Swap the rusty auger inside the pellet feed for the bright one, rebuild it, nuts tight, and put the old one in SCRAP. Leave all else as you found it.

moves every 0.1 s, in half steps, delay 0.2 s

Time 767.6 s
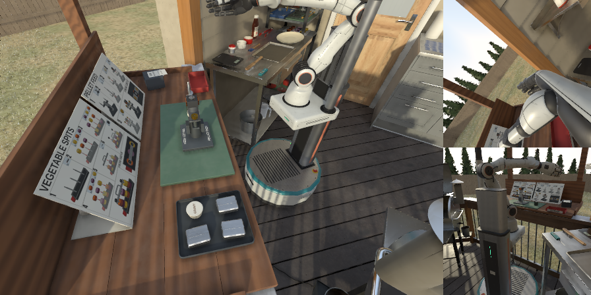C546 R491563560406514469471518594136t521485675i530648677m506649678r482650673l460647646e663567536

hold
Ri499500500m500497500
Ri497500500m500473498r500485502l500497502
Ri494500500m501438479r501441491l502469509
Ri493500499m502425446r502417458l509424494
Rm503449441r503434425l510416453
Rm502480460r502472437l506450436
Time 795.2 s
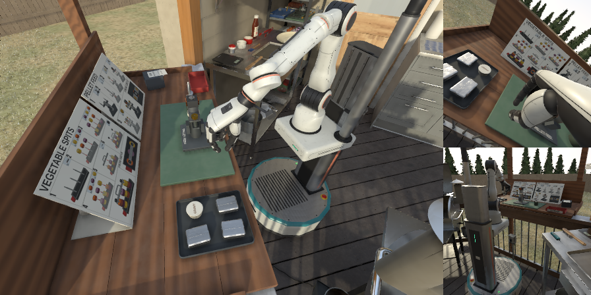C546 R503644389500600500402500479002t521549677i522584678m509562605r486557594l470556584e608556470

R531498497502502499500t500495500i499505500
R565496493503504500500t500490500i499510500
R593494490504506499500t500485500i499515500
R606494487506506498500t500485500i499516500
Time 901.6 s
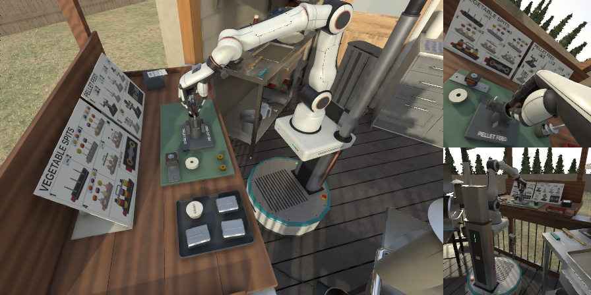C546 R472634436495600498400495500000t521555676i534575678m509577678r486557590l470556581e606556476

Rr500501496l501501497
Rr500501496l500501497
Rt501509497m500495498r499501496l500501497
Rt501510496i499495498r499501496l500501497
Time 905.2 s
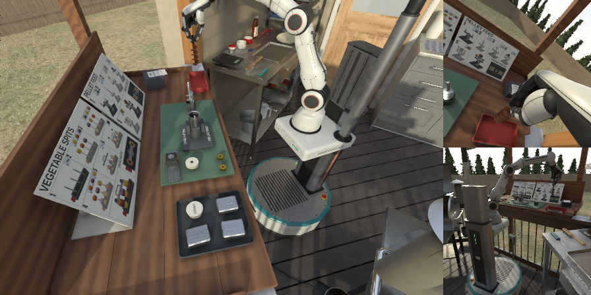C546 R463603557495600497400496500000t522557675i534576678m508575676r485561580l469560572e581567506

R499558592
R499564587
R501564580
R501552564
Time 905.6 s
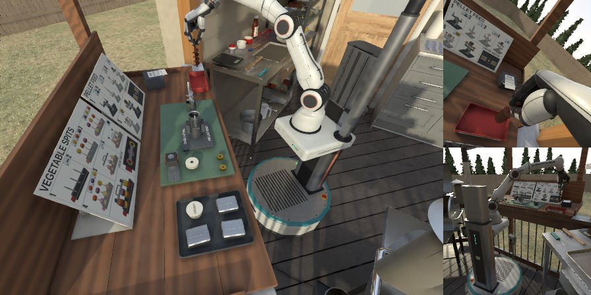C546 R463616578496600497400496501000t522557675i534576678m508575676r485561580l469560572e575576517

R500536544
R501516520
R504502505503500500500
hold
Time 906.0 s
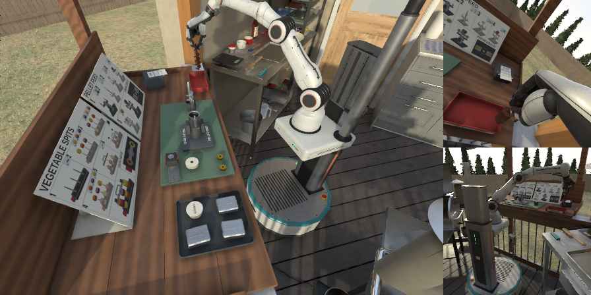C546 R463626588495600497400495501000t522557675i534576678m508575676r485561580l469560572e572582524

hold
hold
hold
hold
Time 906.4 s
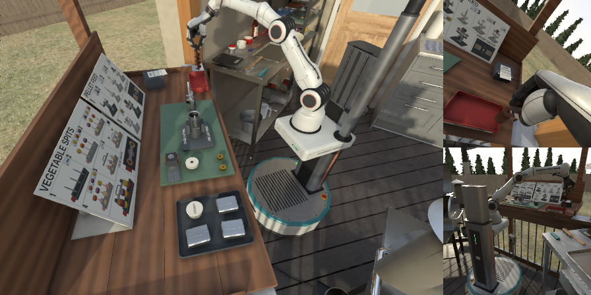C546 R463626588495600498400495501000t522558675i534576678m508575676r485561580l469560572e573581524

R502496496
R502494496
R502494496
hold
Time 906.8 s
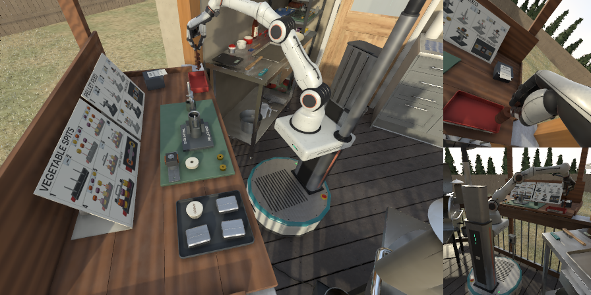C546 R463626588495600498400495501000t522558675i534576678m508575676r485561580l469560572e573581523

hold
R503522497
R505546496
R505560493
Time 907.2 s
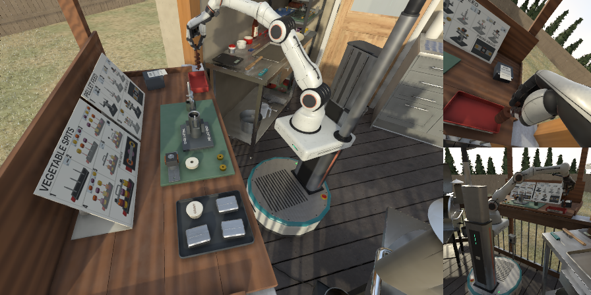C546 R463627588495600498400495501000t522558675i534576678m508575676r485561580l469560572e573581523

R504554489504500502500
R500538472516500497500
R500520453528500493500
R500508440534498490500
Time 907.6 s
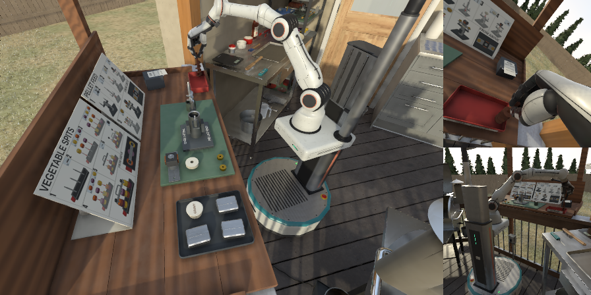C546 R463639585496600503400496500000t522559675i534576678m508574676r485561580l469560572e575576519

R500510440535498489500m501499500
R498516442535498489500
R499518443535496489500
R501522445535496489500
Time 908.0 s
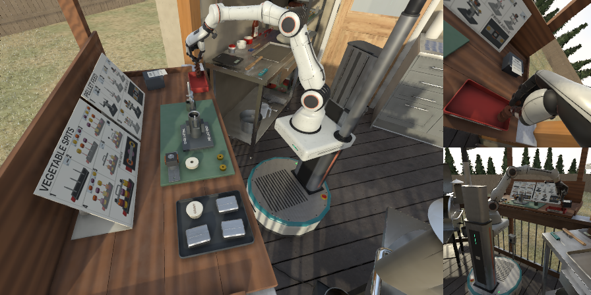C546 R463642574504596528400504499000t522560675i534575678m508572675r485561580l469560572e580568505

R501524445535496489500t500506498
R500528448535494489500
R499532452535492489500
R500534453534492490500
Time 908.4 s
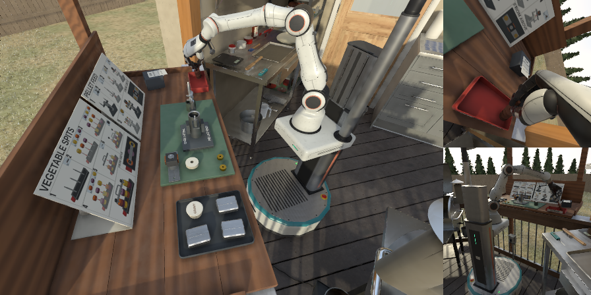C546 R463648563510583555401513498000t522560675i535576678m508572675r485561580l469560572e582564496

R501538455534494490500
R501546455531494490500
R499552459525494492500
R501550467516496494500m500501501
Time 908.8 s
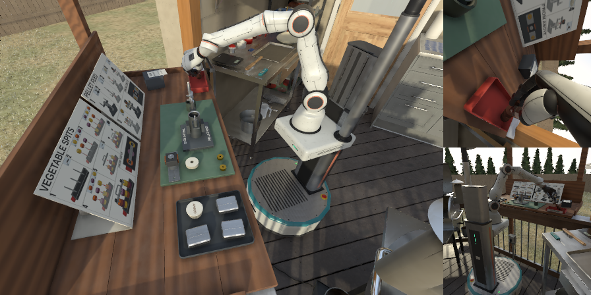C546 R463655556512568572402520497000t522560675i535577679m508571674r485561580l469560572e581564490

R502544477507498496500t500506498m500502502
R504528489i497490497m500503502
Rt500507498m501505503
hold
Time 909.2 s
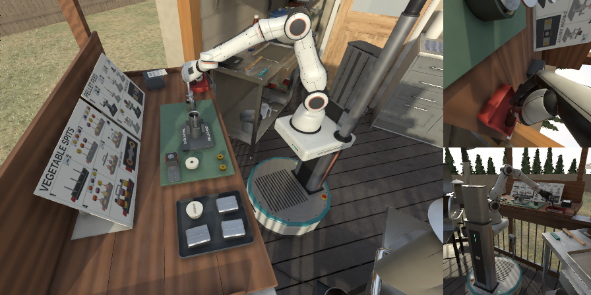C546 R463664551512561578403523497000t523559675i536580680m508569673r485561580l469560572e577566488

hold
hold
hold
R501498502
R503500503
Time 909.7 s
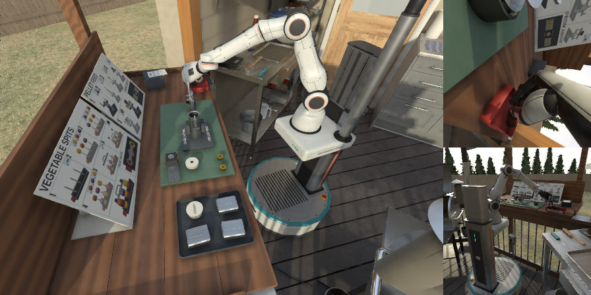C546 R463664551512562578403523497000t523559675i536580680m508569673r485561580l469560572e577565488

R503500503i496487495m501506503
hold
hold
hold
Rt500504499i498494498m500503502
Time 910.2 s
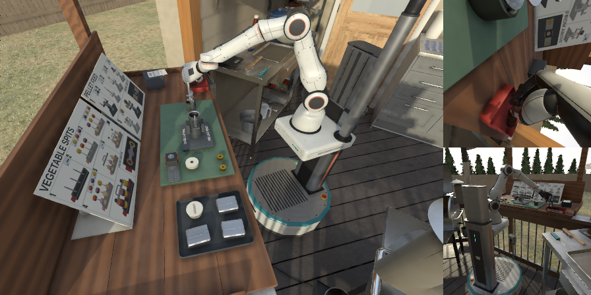C546 R463664552512562578403523497000t523559675i536580679m508569673r485561580l469560572e577566488

R503496500t501500500i500500501m500500501
Rt500499500i500501500m500501500
R503492500t500498500i500501499m500502500
R502470499t499498500i499501499m500503500
R502440499t499497500i499502500m500504501
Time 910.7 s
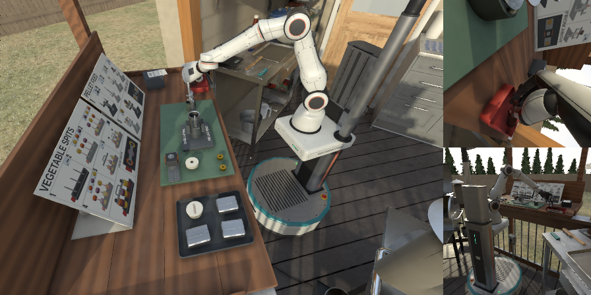C546 R463663552512562577403523496000t524557676i536583680m508570673r485561580l469560572e577565488

R502414493497500503500t499490500i499507499m501512502r500497504l501497503
R504406486490502503500t499489500i499507498m501514503r500498504l500498504
R502406475480504504500t499492501i499504499m501511503r500497509l501497508
R502418462471504506500t499497501i499500500m500506502l500499505
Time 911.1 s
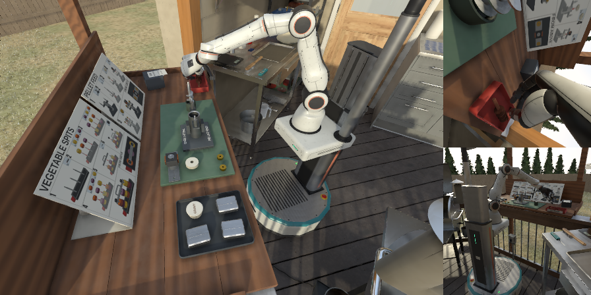C546 R463647550511565576402521496016t522548676i535589678m509582675r486559583l469557575e584562487

R501428455466504510500i499498500r500500505l501500503
R501434455464506510500r500500503l501500502
R500438456464506510500r500500503l501500502
R500442456465504508500r500500503l500500502
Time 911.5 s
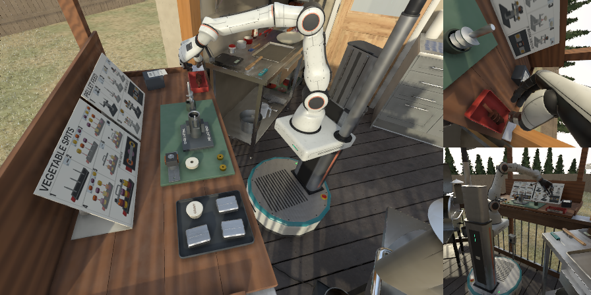C546 R462631539508583556401513495021t521545677i534588678m509587677r486558591l469556581e589560486

R501442455465504508500r500500502l500500502
R503444451464506510500m500501501
R502456443464506510500l501499501
R502468433465506508500l501499501
